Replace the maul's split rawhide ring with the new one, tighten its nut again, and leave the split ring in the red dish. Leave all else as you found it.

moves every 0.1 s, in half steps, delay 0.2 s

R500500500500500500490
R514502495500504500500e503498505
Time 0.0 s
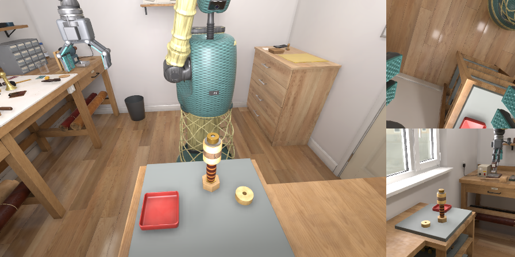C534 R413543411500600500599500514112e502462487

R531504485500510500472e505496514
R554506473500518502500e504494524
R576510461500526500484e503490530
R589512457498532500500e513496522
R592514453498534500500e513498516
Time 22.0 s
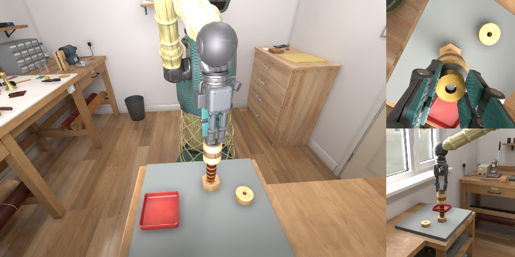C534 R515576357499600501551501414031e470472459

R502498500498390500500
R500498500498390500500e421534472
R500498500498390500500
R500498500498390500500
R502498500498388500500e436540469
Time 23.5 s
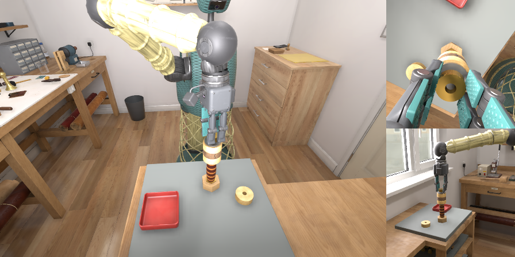C534 R516576357500600501441499581031e425503437

R502500500498390501500e478538482
R502500500498394501500
R500500500498394501500e483536485
R500500500498394501500
R500500500498394501500
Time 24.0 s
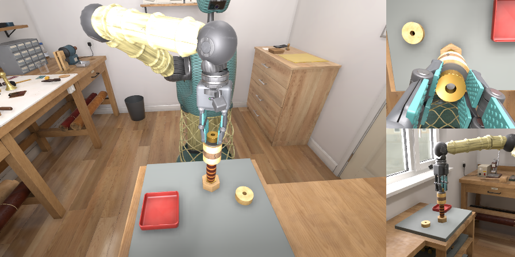C534 R516576358500600500400500502031e420513432

R502500500498394501500e487532484
R502500500498418501500
R500500500500462502500
R500502500500490502500
hold
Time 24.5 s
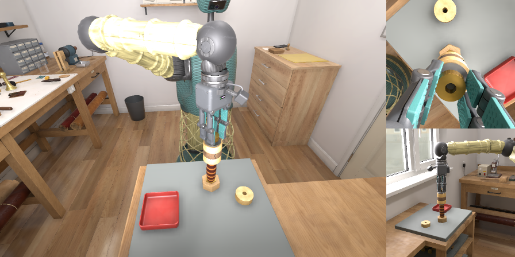C534 R516576358500600500427500432031e418520429

hold
R500502500500500500511
hold
hold
R502498500
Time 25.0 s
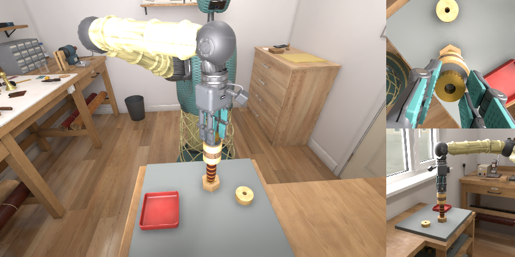C534 R516577357500600500428501431042e417520429

R502498500500524502500
R502498500500566500500e509482506
R502498500500596498500
R500498502500606498500
R500498502500606498500e513466516
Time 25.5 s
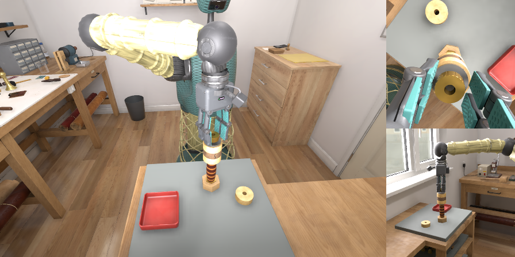C534 R516576357500600500406500467042e419517430

R502498500502606499500
R500498500502606499500e517468515
R502498500500608500500
R502498500500610500500e520462519
R502498500500610498500
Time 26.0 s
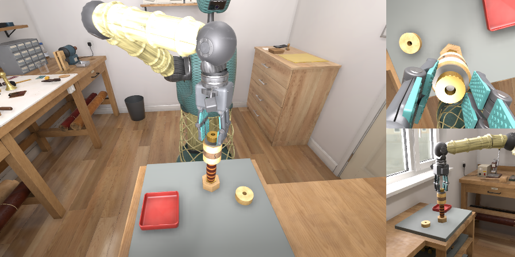C534 R516576357500600500422500562042e423507435

R500498500500610498500e524462520
R500498502500610498500
R501498502502610499500
R502498500502610499500e535458523
R502498500500612498500
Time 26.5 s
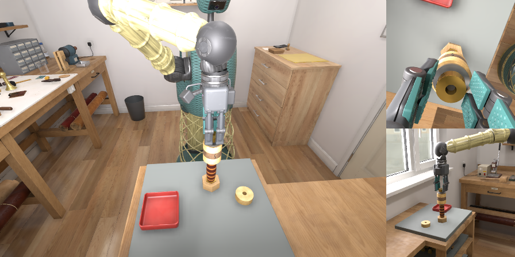C534 R515576358500600500514500599042e430496441

R500500500500610500500e541458525
R500498502500610500500
R502498500500610498500
R502498500502610499500e555460528
R500498500502610499500
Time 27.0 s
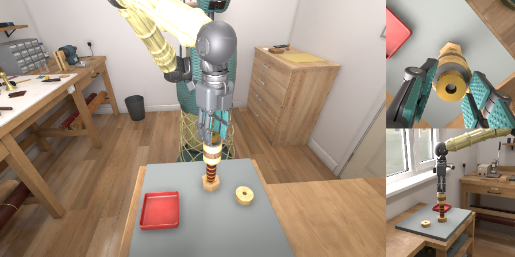C534 R515576357500600500593500537042e443484448

R500500500500610498500e563464528
R501498502500610500500
R501498502500610500500e573468529
R502500500500612498500
R500500500500612498500
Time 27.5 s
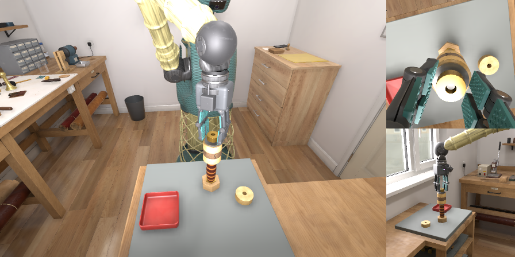C534 R515576358500600500579500439042e460474456

R500500500502610499500e582482525
R502498500502610499500
R500500500500610500500e587492524
R500500500500610500500
R500500502500610500500
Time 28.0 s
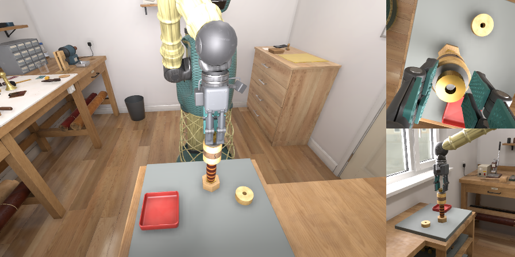C534 R515576357500600500486500401042e483470463

R500500500500610500500e590506519
R502500500500610498500
R500500500500596498500
R500500502502554500500
hold
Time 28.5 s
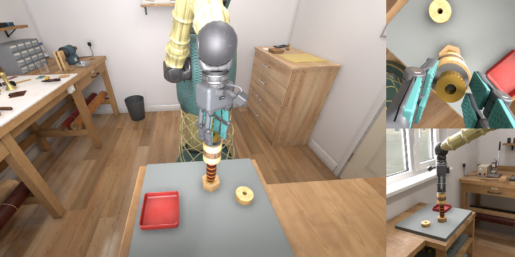C534 R515576357500600500409500459042e506472469

R500500500500502500500
R500500500500500500460
R500500500500500500460
R500500500500500500461
hold
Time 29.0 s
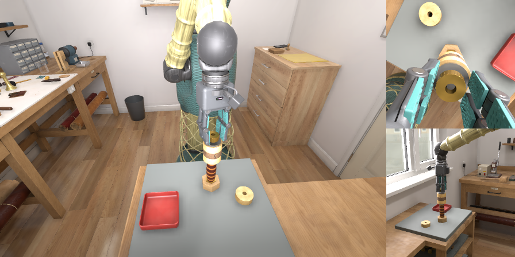C534 R515576357500600500406500466029e508473469

R500500500500486502500
R500500500500444502500e454488495
R500498500498406501500
R498498500498392500500
R500498500498390500500e407494483
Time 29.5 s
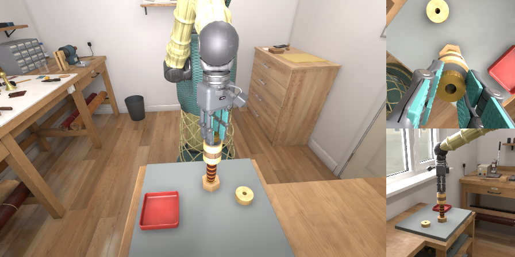C534 R515576357499600500426500433029e499471467

R502498500498388501500
R500498500498388501500e406502478
R500498500498390500500
R500498498498390500500
R502498499498390500500e414518474
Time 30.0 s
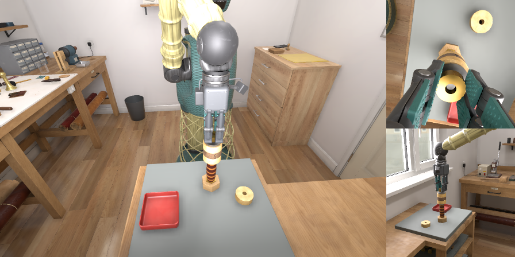C534 R515576358499600501521501402029e475471461

R502498500498390500500
R500498500498390500500e416528473
R500498500498390500500
R502498500498390500500e425536471
R502498500498388500500
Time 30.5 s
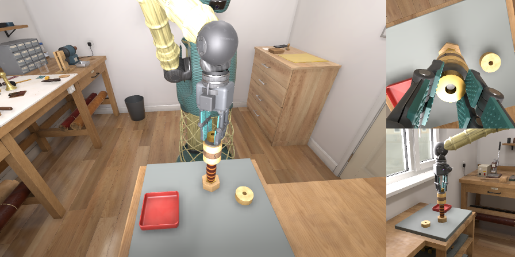C534 R515576357499600500595501468029e454477453

R500498500498388500500e435540471
R500498500498390500500
R500498500498390501500e445544472
R500498500498390501500
R500498500498390501500e455544474
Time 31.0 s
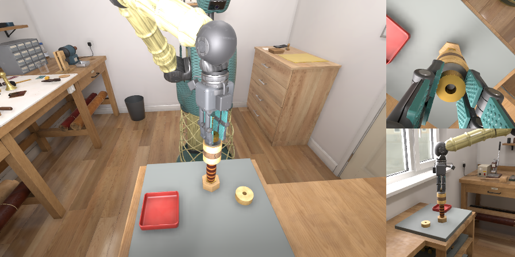C534 R515576358500600501567500574029e437489445

R500498500498390501500
R500498500498390501500
R500498500498390501500e469540478
R502498500496390501500
R500498500496390501500e472540481
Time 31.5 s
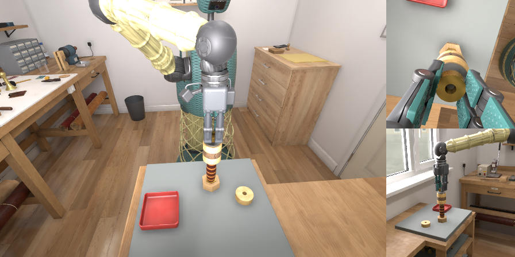C534 R515576357500600501470499596029e427500438

R502498500496388501500
R502500500496390501500e476540481
R502500500498392501500
R500500500498394500500
R500500500498394500500e483536485
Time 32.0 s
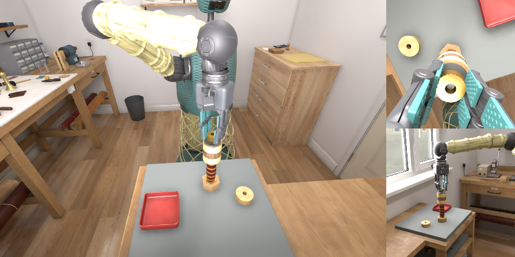C534 R516576358499600500406499533029e421511433

R502500500498394501500
R500500500498394501500e487534484
R500500500498400501500
R500502500500434500500
R502500500500476500500
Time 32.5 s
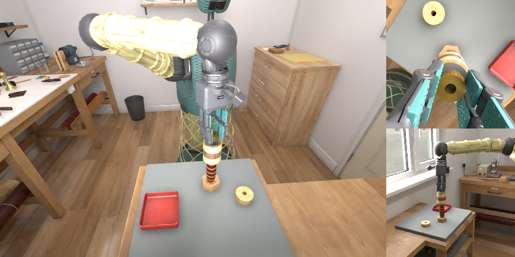C534 R516576358500600500420500440029e418519429

hold
hold
R500500500500500500513
hold
hold
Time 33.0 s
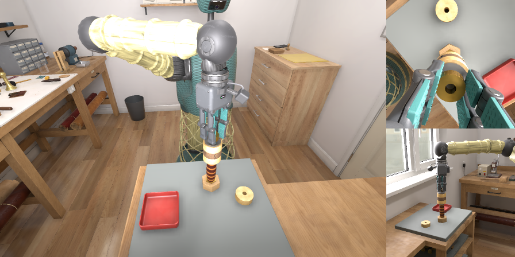C534 R516576358500600500427500431029e418520429

R502500500
R502500500500504500500
R502500500500540500500e503494503
R500498500500580500500
R500498500500600498500
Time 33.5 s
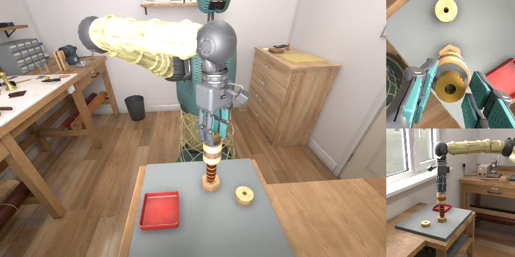C534 R516576357500600500419500441042e418519429

R501496502500604498500e511468513
R501498502502606499500
R500500500502606499500e513468514
R500498500500606498500
R501498502500608500500e518464519
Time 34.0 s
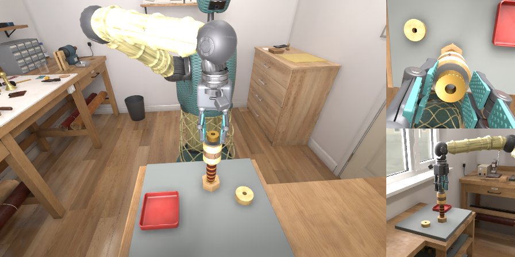C534 R516576357500600500406500533042e421511433

R502498500500610500500
R500498500500610498500
R502496500500610498500e524460520
R501498502500610498500
R500500500500582498500
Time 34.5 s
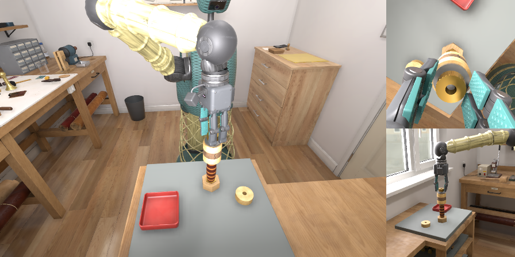C534 R515576358500600500480500598042e427500439

R500498500500538500500
hold
R502500500500500500460
R502500500500498500460
R502500500500498500460
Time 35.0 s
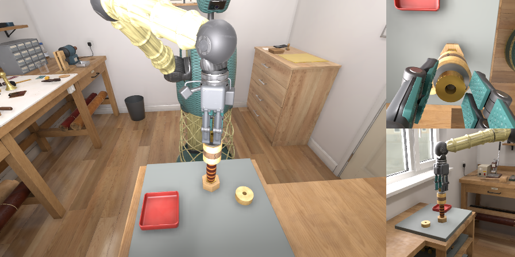C534 R515576357500600500518500598042e430496441

hold
hold
R500498500
R500498500500500500468
hold
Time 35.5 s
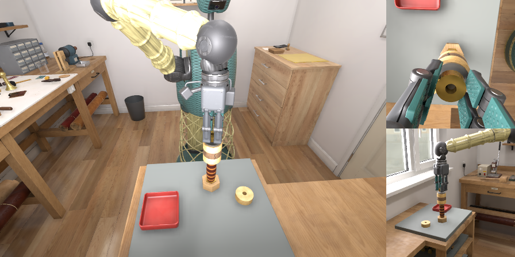C534 R515576357500600500517500599030e430496441

hold
R502498500500472500500e488516491
R502498500500426502500
R498500500500398502500
R498502500500392502500e470544478
R500500502498390501500
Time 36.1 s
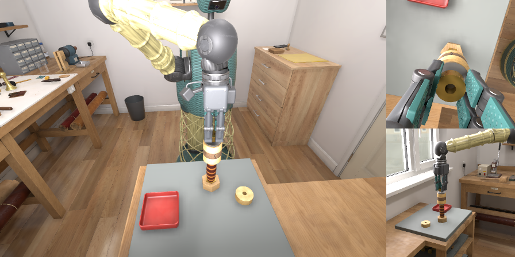C534 R516576357499600500471500596029e427501438

R500500500500390502500e476542480
R502500500500392502500
R502500500500394502500
R500500500500394500500e484536483
R500500500500394500500
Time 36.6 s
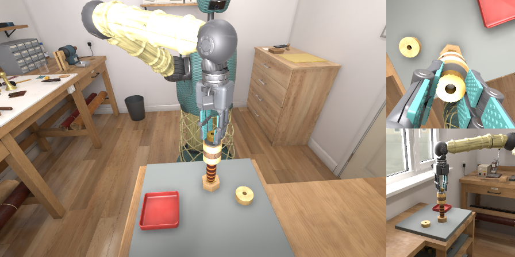C534 R516576357499600500406500534029e421511433

R500500500500396502500e487536484
R501500502498396501500
R502498500498412501500
R500494500500452502500
R502490500
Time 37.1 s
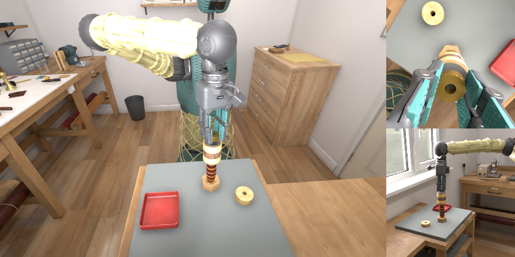C534 R516576358500600500419500441029e418520429

R502486500500498500500e500502498
R500484500
hold
R501496502
hold
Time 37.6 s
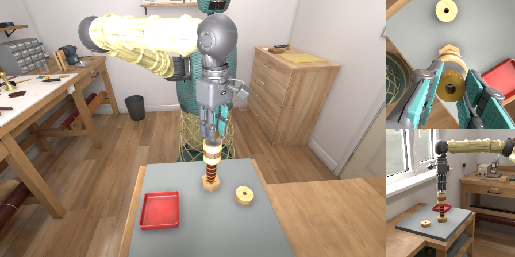C534 R516573357500600500427500431029e418520429

hold
hold
R505480503500508500500
R515464508500516500500
R535466523500524500500
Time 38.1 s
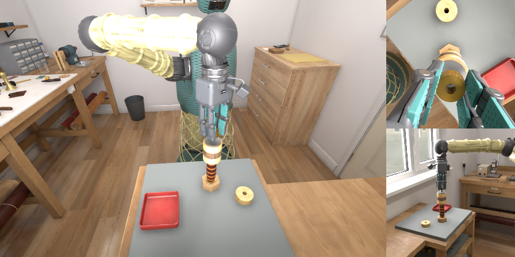C534 R516572358500600500426500433029e418519429

R555484535500528500500
R564512539500532500500e530484495
R566534541500534498500
R557556537500536498500
R546570530502536499500
